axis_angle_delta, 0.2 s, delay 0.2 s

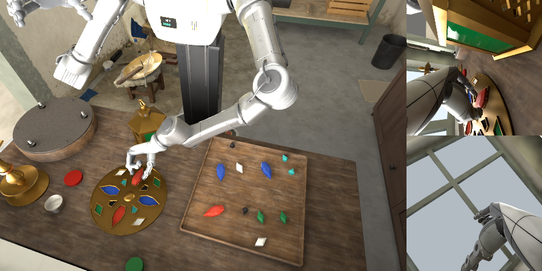R 594 -77 590, 73 67 -13, 67 -69 28, 104, tips 9 -10 133, 25 112 135, 7 113 135, -11 113 131. L 626 -14 33, 60 -7 -80, 8 100 -3, 19, tips 15 -26 134, 16 -76 135, 7 -47 78, -11 -43 70. Base. Camera 995 356 806, -60 -19 -77, -28 96 -2

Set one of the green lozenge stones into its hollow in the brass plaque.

right position: 0.0 0.0 0.0; rotation: -0.46 -0.86 -0.21 0.1
left position: 0.2 6.9 2.5; rotation: -0.14 -0.98 -0.10 7.0; gripper: 1.4; thumb: 0.0 -0.1 0.0; index: 0.0 0.2 0.0; middle: 0.0 0.0 0.2; ring: 0.0 0.0 0.1
base: 0.0 0.0 0.0
